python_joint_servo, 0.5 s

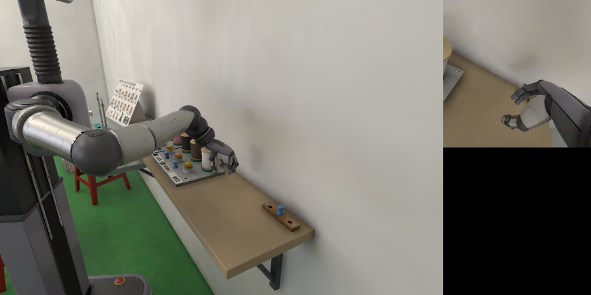R joints 85 45 92 107 -127 -74 68, 547 -84 78, -1 1 -100, 100 -3 -1, 31, tips 12 17 105, 20 61 106, 6 61 105, -9 34 55. Torso joints 761. Base. Camera 491 -835 462, 7 92 -38, 100 -7 -1
arm.servo_j([1.491, 0.793, 1.607, 1.868, -2.215, -1.290, 1.193])
arm.gripper.move(0.031)
arm.move_thumb(0.012, 0.017, 0.105)
arm.move_index(0.020, 0.061, 0.106)
arm.move_middle(0.006, 0.061, 0.105)
arm.move_ring(-0.009, 0.034, 0.055)
torso.move(0.761)
base.move(0.000, 0.000, 0.000)

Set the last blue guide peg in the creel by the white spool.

arm.servo_j([1.510, 0.719, 1.611, 1.253, -2.080, -1.086, 0.835])
arm.gripper.move(0.032)
arm.move_index(0.020, 0.062, 0.106)
arm.move_ring(-0.009, 0.033, 0.055)
torso.move(0.760)
